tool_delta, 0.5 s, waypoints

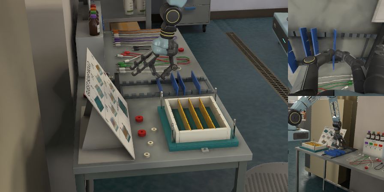R 58 772 1769, -16 99 -2, -98 -16 -12, 0, tips 0 -16 174, 30 120 161, 0 7 175, -30 123 158. Base. Camera 1736, -1 44 90, 100 2 0

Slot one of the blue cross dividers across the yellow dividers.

R501496530500500501507t500499502i500504496m500507503r500502499 B500500500
